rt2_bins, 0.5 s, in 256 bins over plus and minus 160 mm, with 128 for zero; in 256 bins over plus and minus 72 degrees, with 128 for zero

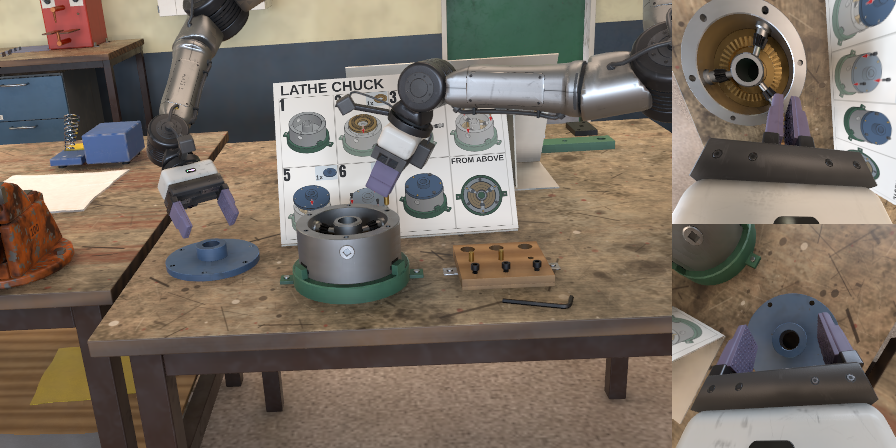R 455 -381 77, 31 67 -67, 91 -42 0, 76. L 370 -94 142, 9 -46 -89, -98 -18 0, 7. Base. Camera 1381 438 499, -80 -49 -34, -50 86 -7

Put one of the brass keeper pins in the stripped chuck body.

0 128 128 128 128 128 128 50 128 127 125 128 128 129 255 128 128 128
